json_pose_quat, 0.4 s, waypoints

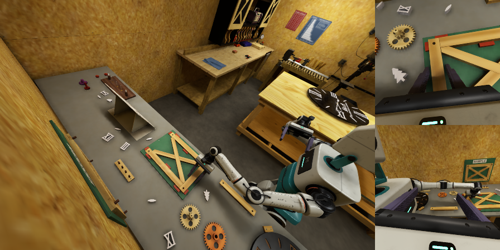R 270 14 387, -4 99 -16, 98 0 -21, 128. L 598 482 29, 1 53 -85, 100 -2 0, 54. Base. Camera 550 877 930, 33 -59 -74, -72 -66 21
{"right": {"position": [0.270, 0.014, 0.387], "rotation": [0.513, -0.585, -0.489, -0.395], "gripper": 0.128}, "left": {"position": [0.598, 0.482, 0.029], "rotation": [0.194, -0.685, -0.674, -0.197], "gripper": 0.054}, "base": [0.000, 0.000, 0.000]}

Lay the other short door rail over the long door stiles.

{"right": {"rotation": [0.512, -0.585, -0.489, -0.396]}, "left": {"position": [0.597, 0.481, 0.063], "rotation": [0.193, -0.688, -0.671, -0.198]}}
